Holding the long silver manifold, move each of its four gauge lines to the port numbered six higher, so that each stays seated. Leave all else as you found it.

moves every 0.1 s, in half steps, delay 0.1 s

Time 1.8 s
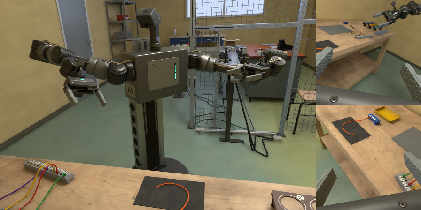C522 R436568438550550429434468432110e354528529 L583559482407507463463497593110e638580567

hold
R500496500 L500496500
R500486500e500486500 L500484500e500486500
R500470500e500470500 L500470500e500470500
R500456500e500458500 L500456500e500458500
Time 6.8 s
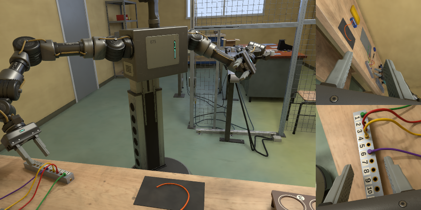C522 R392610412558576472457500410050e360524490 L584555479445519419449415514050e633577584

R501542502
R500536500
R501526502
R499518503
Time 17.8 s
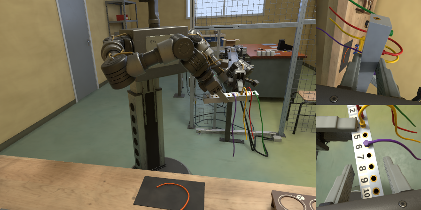C522 R566576461563575521504524403050e464540443 L582575463479524405499403475024e614596576

R496500502500500500500
R487498500501502493500
R475498500501504481500
R464508501503510464500
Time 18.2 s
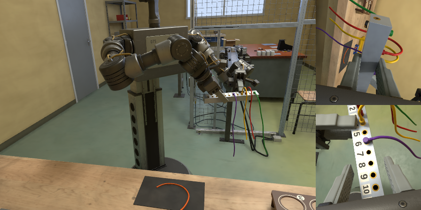C522 R564575461568571520504524403050e458543442 L583575463479524405499403475024e614596576

R457522505509516450500
R464536508521524443500
R475544513533528443500 L498496501
R487546514546530450500
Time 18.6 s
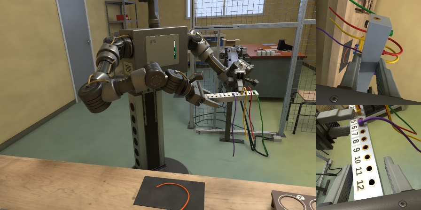C522 R557581462589543516500534406050e439563446 L582575463479524405499403475024e614596576

R495546512559528457500
R499536510567524464500 L501498502499500503500
R499528507571518471500
R503518505574512476500
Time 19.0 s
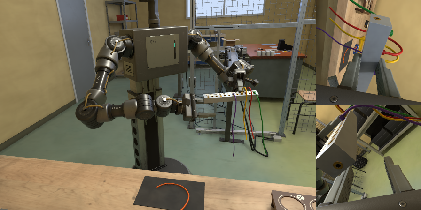C522 R556589464599511509499570429050e426588462 L582575463478524405499403475024e614596576

R507510505577506479500
R506508503578502481500
R505506502576500481500
R506506503576500481500
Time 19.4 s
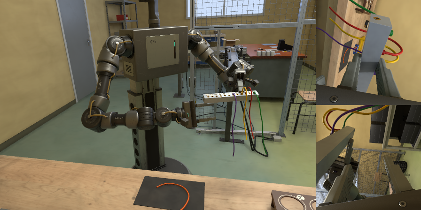C522 R557592465599492506509597478050e426600474 L582575463478524405499403475024e614596576

R507504501576500481500
R508502502577494483500
R510500501576488481500
R512498501575484482500
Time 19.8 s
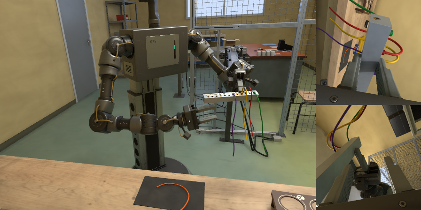C522 R559593465597476500522589540050e431611487 L582575463478524405499403475024e614596576

R512496501574482481500
R512494501574480481500
R512494501574478481500
R516494500574478481500
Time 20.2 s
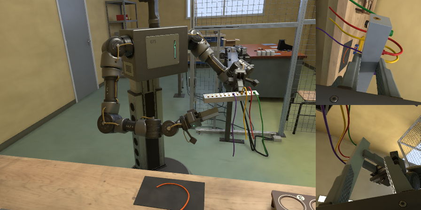C522 R562592465593463497523551583050e439616495 L582575463478524405499403475024e614596576

R518492499573476479500
R522486499569474476500
R528480496567472477500
R534474495557474479500
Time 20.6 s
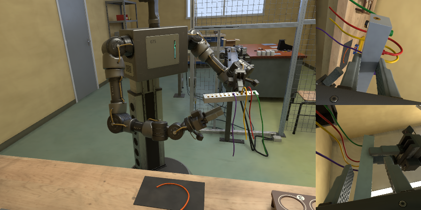C522 R566590465588452493512506599050e447618502 L582575463478524405499403475024e614596576

R537468493545478482500
R538460491528486489500
R535454490513494495500
R524454489504498498500
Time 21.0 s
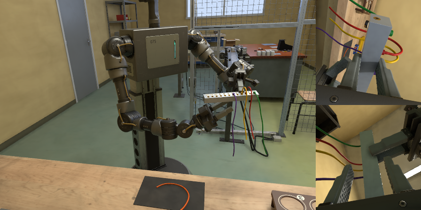C522 R575581463583445490497476597050e461618505 L582575463478524405499403475024e614596576

R511462492
R503470494500500500500
R501482497500500500460
R500488500500500500460
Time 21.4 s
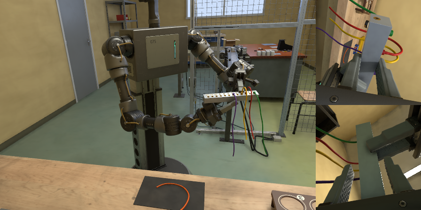C522 R576575461583445490496476597050e463616503 L582575463478524405499403475024e614596576

R500494500500500500460
R500498500500500500464
hold
hold
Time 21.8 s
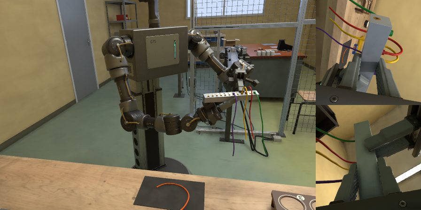C522 R576575461583445490496476597030e463616503 L582575462478524405500403475024e614596576

hold
hold
L499498503499500498517
hold
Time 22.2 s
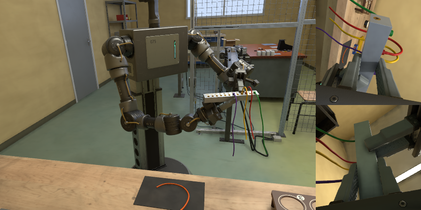C522 R576575461583445490495476597030e463616503 L582575463479524405500403476024e614596576

hold
hold
L501498506
L502496517
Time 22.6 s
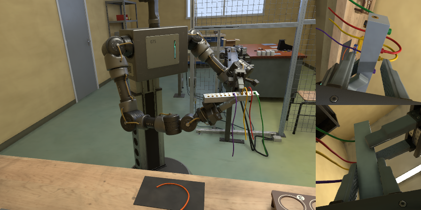C522 R576575461583446490496476597030e463616503 L582574463479524405500403476041e614596576

L505490529500502500500
L507484542502502499500
L507482542502504492472
L502484529502508483500
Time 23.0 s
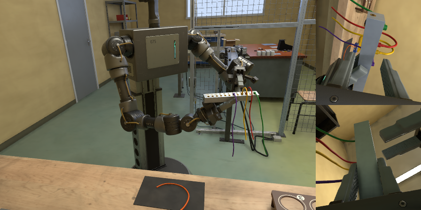C522 R576575461583445490496476597030e463616503 L584572470478525406498403475041e618595580

L495486512505512475500
L490488499506514469500
L488490491506514465500
L488490491508514464500
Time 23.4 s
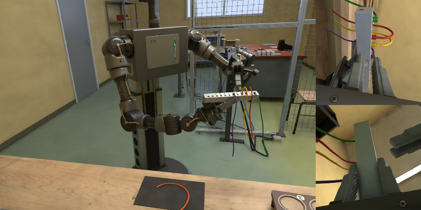C522 R576575461583445490496476597030e463616503 L582569471476533409474407473013e625584576

L488490491508514464500
L489488492508514464500
L488490491506514465500
L488488491506514465500e514436458
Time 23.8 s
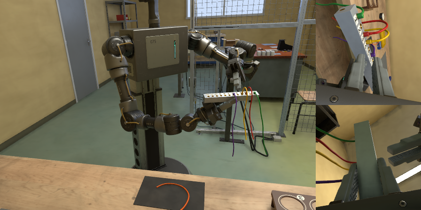C522 R576575461583445490496476597030e463616503 L581567469477543413451417472013e628575569

L489490492508514464500e521418464
L492490493508514464500e524406469
L491490491506514465500e518404470
L489488492506514465500e513404470
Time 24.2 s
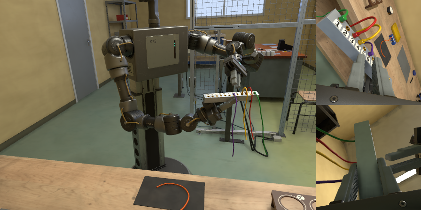C522 R576575461583445490496476597030e463616503 L578565467480553417429434475013e632559561

L489488492508514464500e504404466
L489488492508514464500e498404467
L491488491506514465500e494406472
L493488490506514465500e487416468
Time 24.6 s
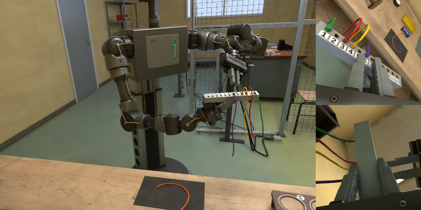C522 R576575461583445490496476597030e463616503 L576563465487561422412457481013e633539554

L491486491508516464500e478416468
L491486491508514464500e472408470
L491490491507512467500e472422474
L491494491505512468500e470440473
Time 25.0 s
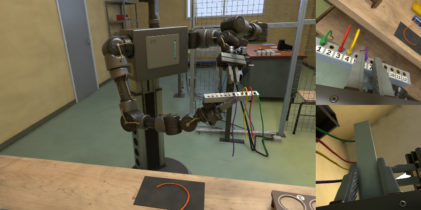C522 R576575461583445490496476597030e463617503 L575561463497567426402485490013e628517547

L494504489505512472500e472452477
L497520490506508481500e479474482
L499528489503504489500e488500486
L499530494e494516489
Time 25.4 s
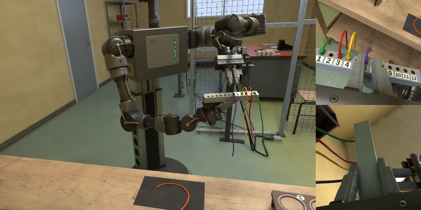C522 R576575461583445490496476597030e463616503 L574564460503570428400500496013e623511543

L501522497e500516496
hold
L498500501
hold
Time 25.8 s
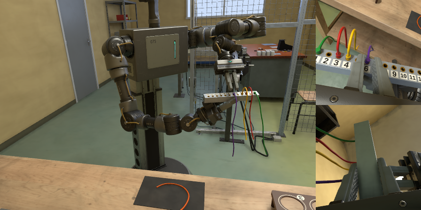C522 R576575461583445490496476597030e463616503 L574567460503570428400500496013e623513542

hold
L499502498
L499506494
L499512489
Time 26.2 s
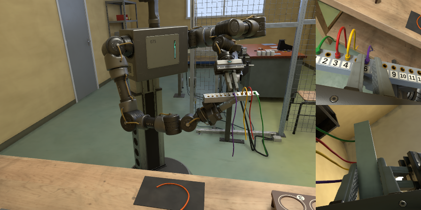C522 R576575461583445490496476597030e463616503 L574567459503570428400500496013e623514542

L500516487
L499512489
L500506491499500503500
hold
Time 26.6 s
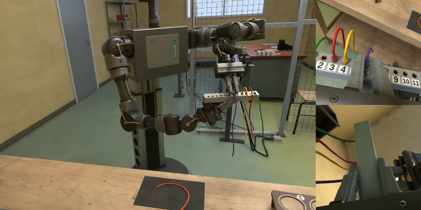C522 R576575461583445490496476597030e463616503 L574570456503570428400500496013e622517541

L500500500500500500500
hold
L498500501500500500486
hold
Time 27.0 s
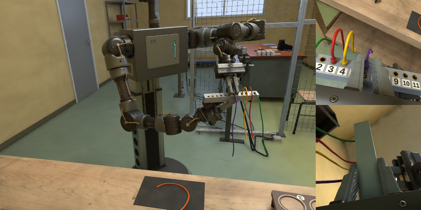C522 R576575461583445490496476597030e463616503 L574570456502570428400500496013e622517541

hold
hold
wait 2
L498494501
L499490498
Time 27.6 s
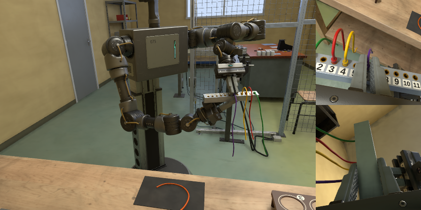C522 R576575461583445490496476597030e463616503 L574570456502570428400499496007e622517541

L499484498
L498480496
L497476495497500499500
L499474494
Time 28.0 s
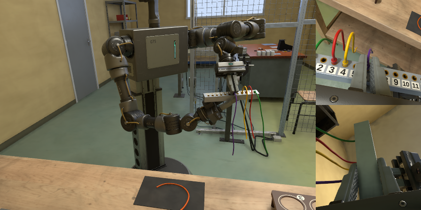C522 R576574461583445490496476597030e464616503 L574568456503570429400500496007e622515540

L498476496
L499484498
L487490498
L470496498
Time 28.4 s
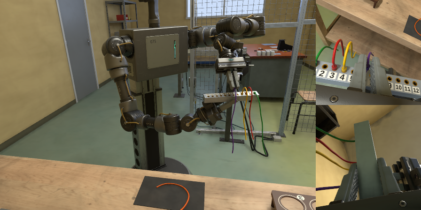C522 R576575461583446490496476597030e463616503 L573564455503570428400500496008e621513540

L445500500
L427500499
L418500499e440472457
L418502499e432458459
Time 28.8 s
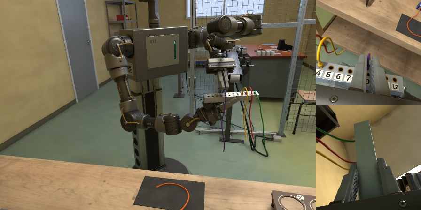C522 R576575461583445490496476597030e463616503 L559564454502569428400500496006e611509532

L435506501e444468469
L454510502e461486478
L477512503e482504487
L490510503e494508494
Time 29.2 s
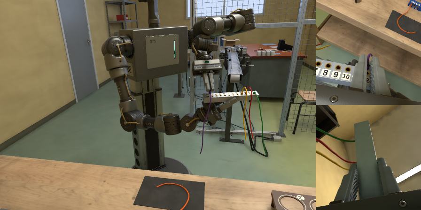C522 R576575461583445490496476597030e463617503 L548566454503569428400500496006e602505527

Le499504498
L499502503
hold
hold
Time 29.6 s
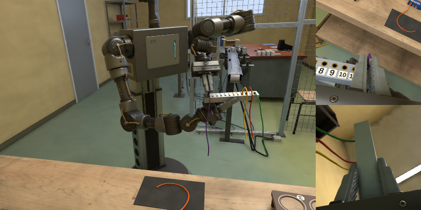C522 R576575461583445490496476597030e463617503 L548567455503570428400500496006e602506526

hold
hold
hold
hold
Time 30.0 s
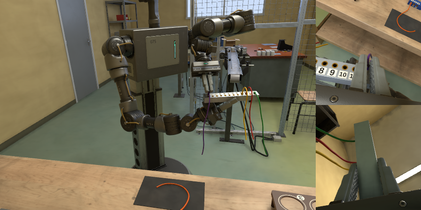C522 R576575461583445490496476597030e463617503 L548567455503570428400500496006e602506526

hold
hold
hold
hold
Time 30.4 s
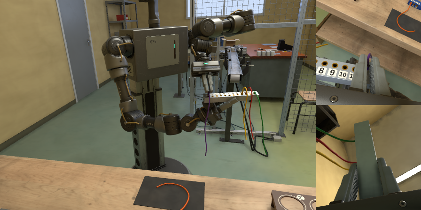C522 R576575461583445490496476597030e463617503 L548567455503570428400500496006e602506526

hold
hold
hold
hold
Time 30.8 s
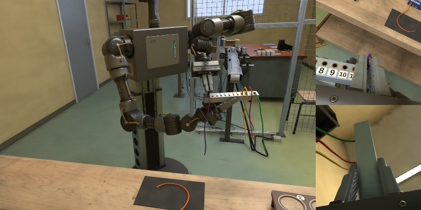C522 R576575461583445490496476597030e463617503 L548567455503570428400500496006e602506526

hold
hold
hold
L500498500494500501500
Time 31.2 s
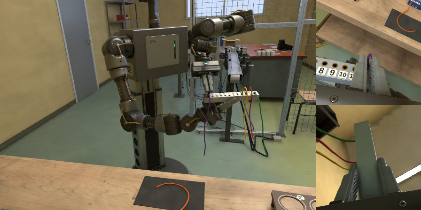C522 R576575461583445490496476597030e463617503 L548567455503570428400500496006e602506526

L500498500487500500500
L500498500477500499500
L500496500470500500500
L501498502475500500500
